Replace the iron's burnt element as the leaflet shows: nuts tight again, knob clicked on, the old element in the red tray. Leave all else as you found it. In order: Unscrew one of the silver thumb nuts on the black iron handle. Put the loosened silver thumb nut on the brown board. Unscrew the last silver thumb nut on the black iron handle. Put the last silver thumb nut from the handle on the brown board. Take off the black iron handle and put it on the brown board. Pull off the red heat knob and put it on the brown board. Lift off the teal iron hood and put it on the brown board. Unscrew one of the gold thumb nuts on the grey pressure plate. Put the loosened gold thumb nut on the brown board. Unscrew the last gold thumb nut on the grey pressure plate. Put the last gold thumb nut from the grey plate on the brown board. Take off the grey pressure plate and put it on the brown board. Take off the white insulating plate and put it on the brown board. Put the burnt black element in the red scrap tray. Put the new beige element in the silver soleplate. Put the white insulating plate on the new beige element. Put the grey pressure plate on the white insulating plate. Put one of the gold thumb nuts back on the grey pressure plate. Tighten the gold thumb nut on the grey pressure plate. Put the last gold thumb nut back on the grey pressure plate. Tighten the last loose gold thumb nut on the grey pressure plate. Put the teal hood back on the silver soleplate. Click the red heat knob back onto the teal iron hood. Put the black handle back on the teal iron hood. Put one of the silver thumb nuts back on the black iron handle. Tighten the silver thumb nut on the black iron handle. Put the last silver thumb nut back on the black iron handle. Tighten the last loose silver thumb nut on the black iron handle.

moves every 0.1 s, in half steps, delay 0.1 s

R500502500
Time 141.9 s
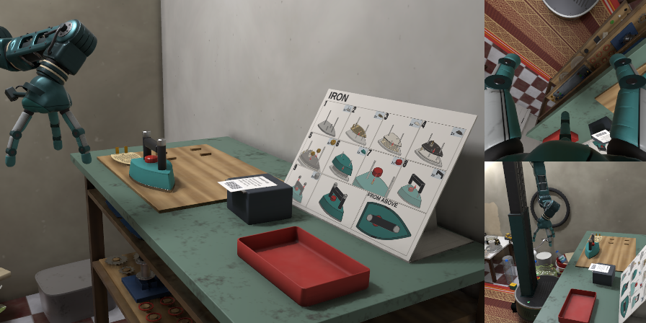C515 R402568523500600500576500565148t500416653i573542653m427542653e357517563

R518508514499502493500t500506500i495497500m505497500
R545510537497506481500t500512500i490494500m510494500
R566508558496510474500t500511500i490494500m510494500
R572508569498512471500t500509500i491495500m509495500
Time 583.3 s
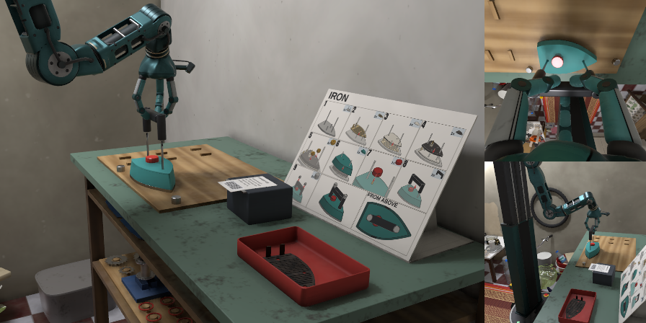C515 R447560594495600497500497400024t500482650i515509649m477513652e401524539

R500512500
R500512500
hold
hold
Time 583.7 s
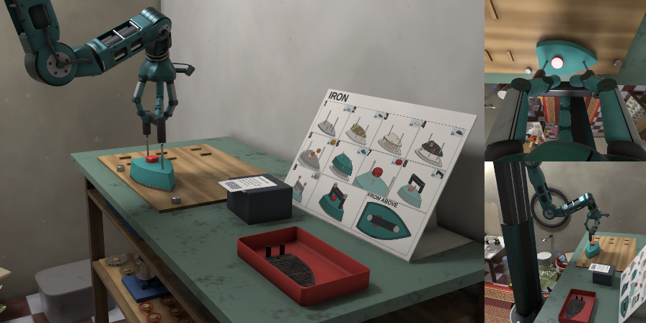C515 R446562594495600497500497400024t500482650i515509649m477513652e400524538

hold
R500522500
R500540500
R498554499
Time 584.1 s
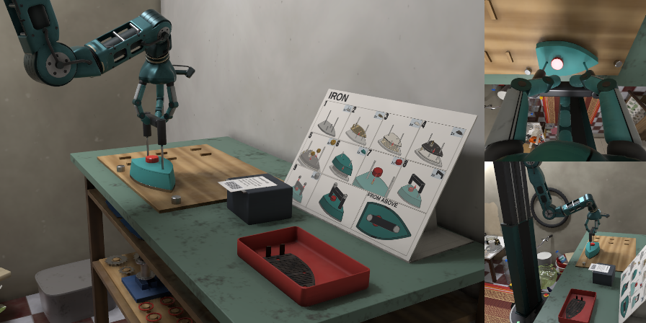C515 R447564594495600497500497400024t500482650i515509649m477513652e400524538

R500558500
R500558500
R500552500
R498542499
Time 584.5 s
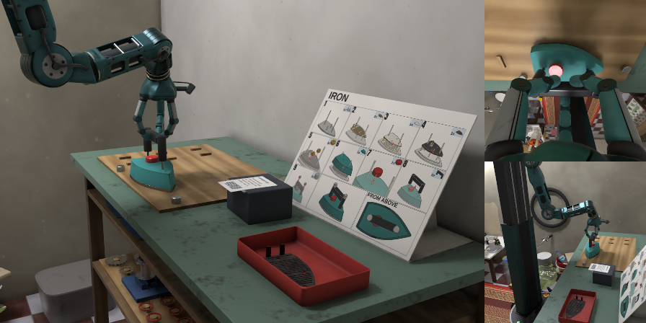C515 R447575594495600497500497400024t500482650i515509649m477513652e398525537

R498532499
R500520500
hold
hold
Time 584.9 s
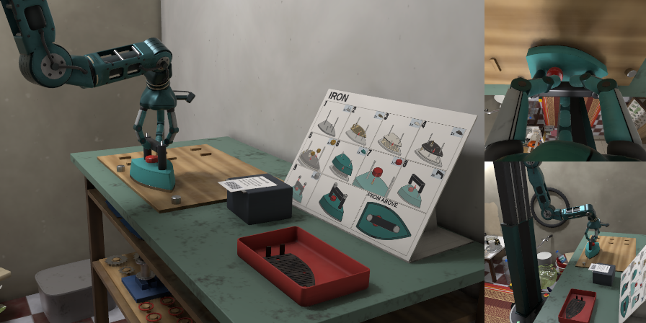C515 R446579594495600497500497400024t500482650i515509649m477513652e398525537

R500508500t500506497m519489491
Rt500501499i496497498m513492494
Rt500492501i506503501m503498498
Rt500486503i513508503m495503500
Rt500485503i514508503m494503500
Rt500490502i512507503m494504501
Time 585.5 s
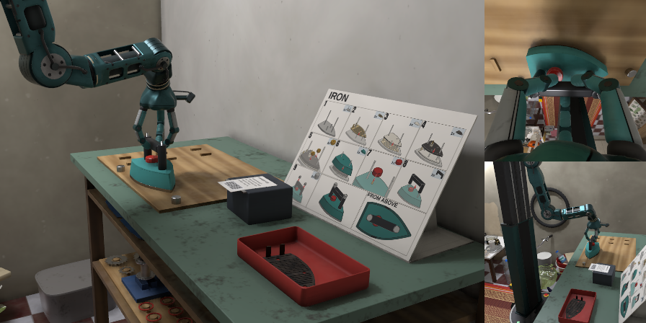C515 R446580594495600497500497400033t500475651i519511650m476514652e398525537

Rt500497500i505503501m497502500
Ri501500500
R500500500
R500478500500498500500
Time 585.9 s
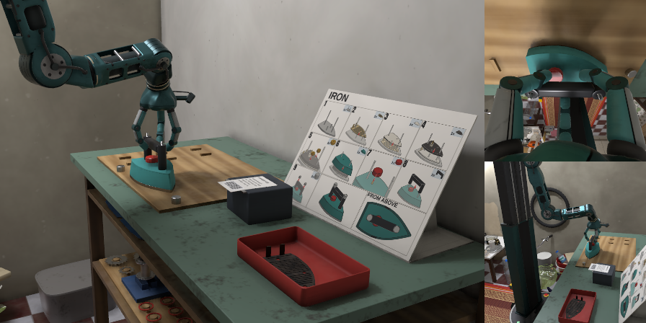C515 R446580594495600497500497400051t500466652i530517652m471517652e398525537

R497454501500494500500m501500500
R484436512501480498500
R464434528503464499500
R440460546503454499500
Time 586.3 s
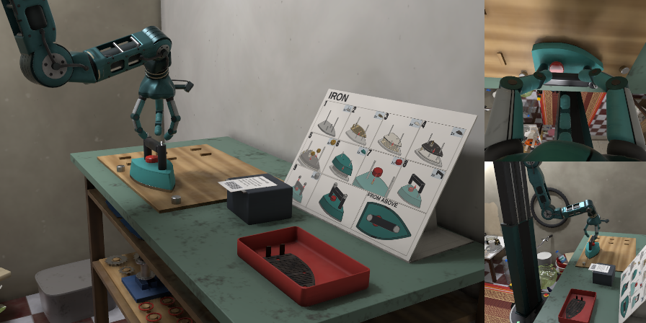C515 R445570595496600497506498400050t500467652i529517652m471517652e398524537

R421496559502452501500
R414528565500452500500
R418546562502452501500
R428566553503452499500
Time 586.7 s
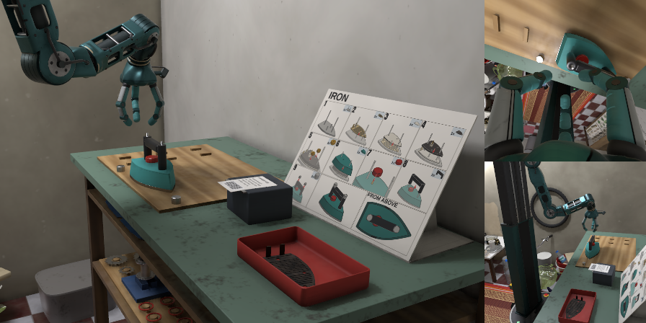C515 R431566606498600497539498408050t500467652i529517652m471517652e398524542

R444582543504454500500
R463594529504456500500
R479598517504458500500
R491590505503464499500
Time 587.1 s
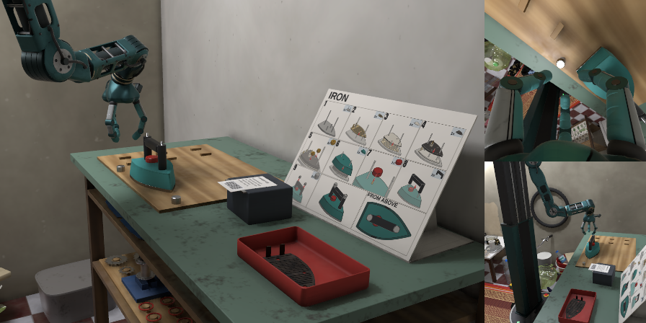C515 R419581616500600498567499426050t500467652i529517652m471516652e397523547

R497572501503472499500
R500544500502484501500
hold
hold
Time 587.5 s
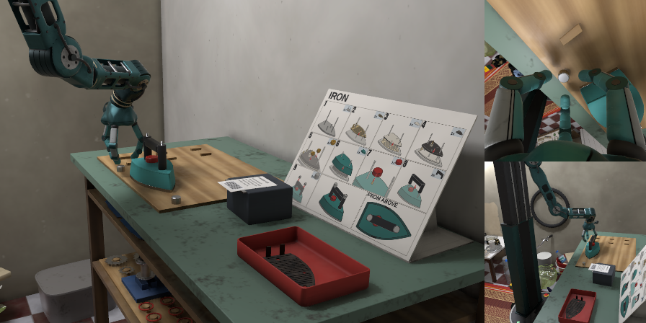C515 R417595616500600500581500441050t500467652i529517652m471516652e399521551

R501506498
hold
hold
hold
R496510498
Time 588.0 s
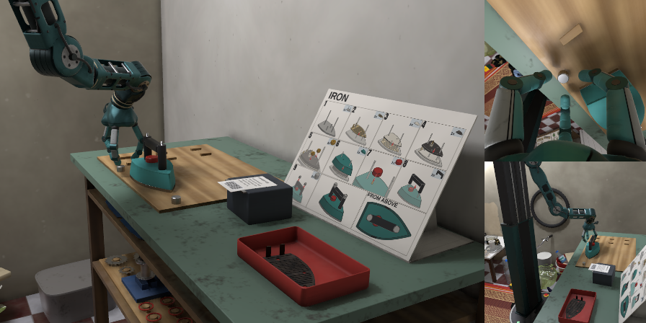C515 R417595616500600500581500441050t500467652i529517652m471516652e399521551

R494514499500498500500
R494526499
R497532501
R500534500
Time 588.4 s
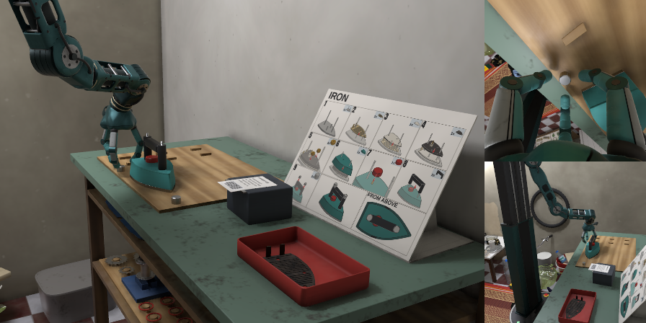C515 R416598616500600500582500442050t500467652i529517652m471516652e399521552

R500528500
R500518500
hold
hold
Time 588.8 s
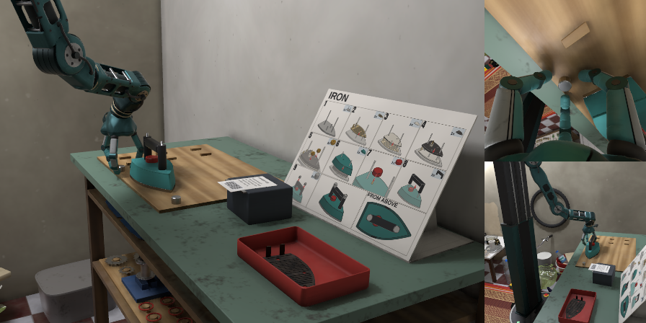C515 R416602616500600500582500442050t500467652i529517652m471516652e400520553

Rt500502500i498499500m502499500
Rt500504500i496498500m504498500
Rt500504500
Rt500504500i497498500m503498500
Rt500504500i497498500m504498500
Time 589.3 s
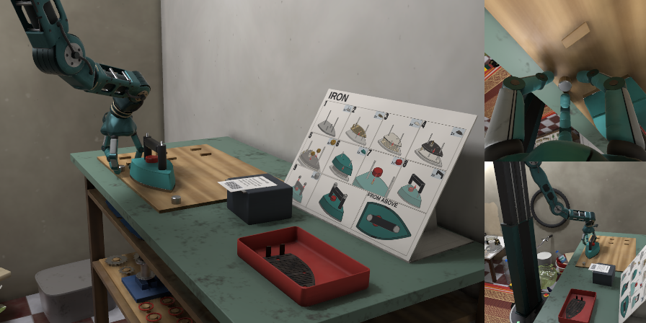C515 R416602616500600500582500442042t500471652i526515652m475515652e400520553

Rt500504500i497498500
Rt500504500i497498500m503498500
Rt500504500i497498500m504498500
Rt500504500i497498500
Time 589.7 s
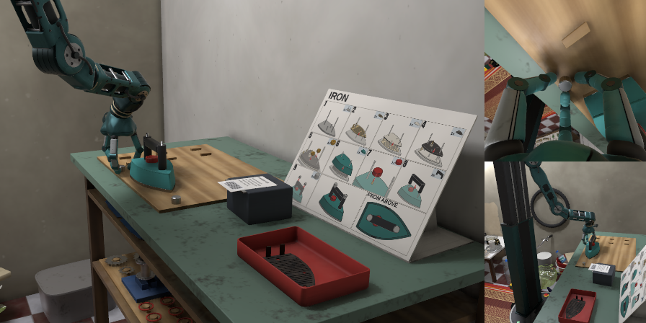C515 R416602616500600500582500442034t500475652i523513652m478513652e400520553

Rt500504500i497498500m504498500
Rt500504500i497498500m504498500
Rt500504500i497498500
Rt500504500i497498500m504498500
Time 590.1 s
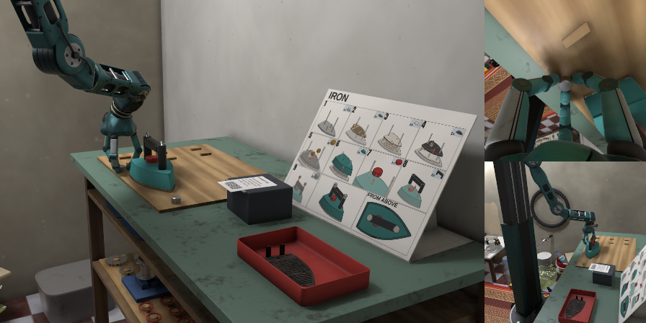C515 R416602616500600500582500442025t500480652i519511652m483510652e400520553

Rt500504500i497498500m504498500
Rt500502500i497498500m504498500
Ri499500500m501499500
Rt500507497i492495496m509495496
R500504500t500513493i485491491m516491490
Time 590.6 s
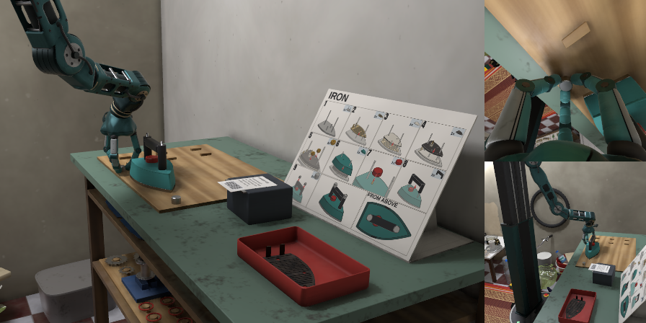C515 R416601616500600500582500442020t500483653i517510653m484509653e400520553

R500496500t500516491i480489488m520488487
R500486500t500515492
R500480500
R500488500
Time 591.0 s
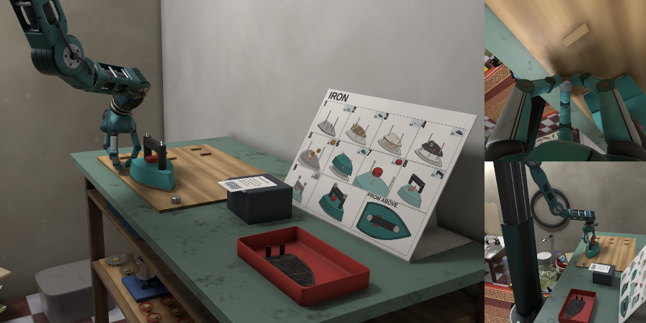C515 R416599616500600500582500442017t500485651i516509652m486508652e399521552

R500498500
hold
hold
R505474498
R511440494
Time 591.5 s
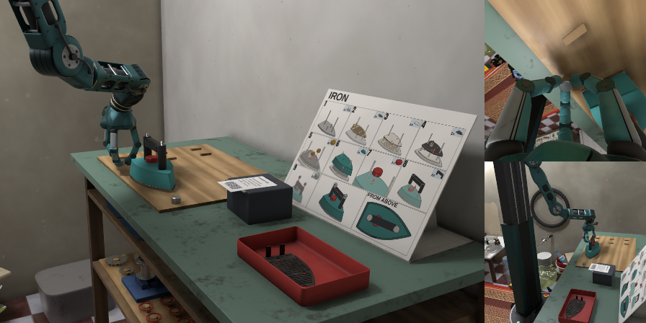C515 R416597616500600500582500442017t500485651i516509652m486508652e399521551

R525418487
R538414480
R552418473
R560428468
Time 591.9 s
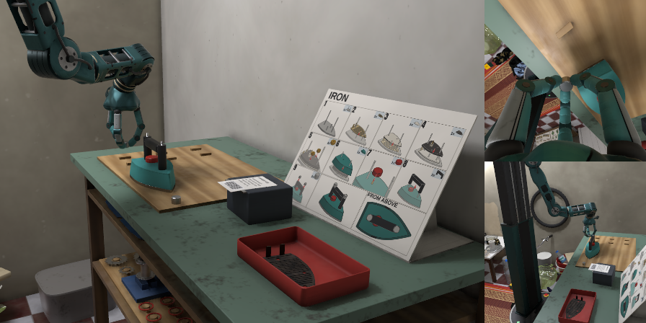C515 R421581614500600500582500442017t500485651i516509652m486508652e399522548

R562440469
R559450471
R545472476
R534494482
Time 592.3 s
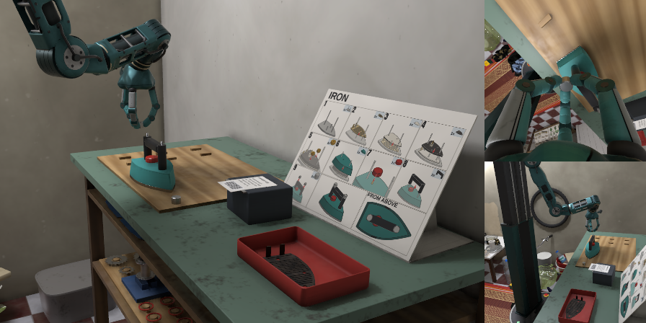C515 R433567608500600500582500442017t500485651i516509652m486508652e404521548

R519506491
hold
R500506500
hold
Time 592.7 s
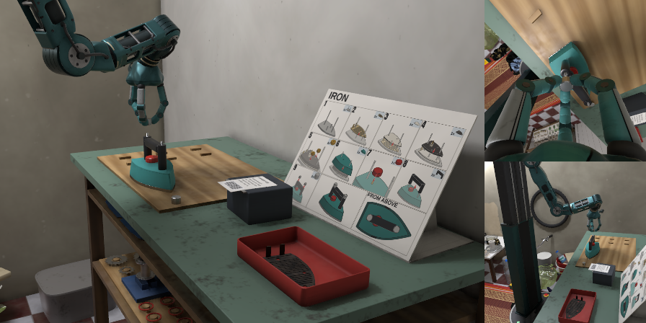C515 R438566605500600500582500442017t500485651i516509652m486508652e407520549

hold
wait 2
R498514499
R498524499
R499530497
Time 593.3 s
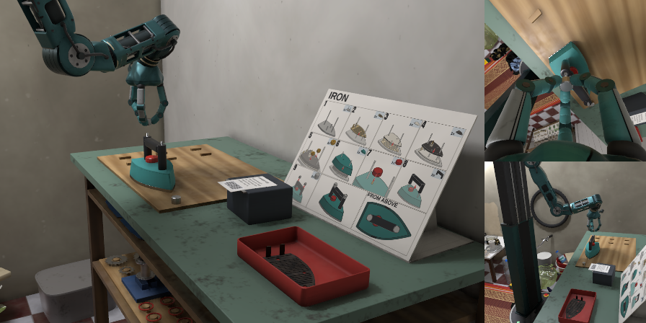C515 R438566605500600500581500442017t500485651i516509652m486508652e407520549

R499528497
R498524499
R500518500
R500516500
